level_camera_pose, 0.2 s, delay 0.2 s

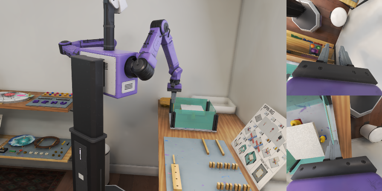R 231 516 1621, 0 100 0, -100 0 7, 2. L -243 373 1935, 0 100 0, -9 0 100, 33. Base. Camera 666, 1 29 96, 100 -5 0
R558629655500600500400500507002 L439593734500600500491500600033 B500500500

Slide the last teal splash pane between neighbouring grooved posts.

R558635655501600500400501508000
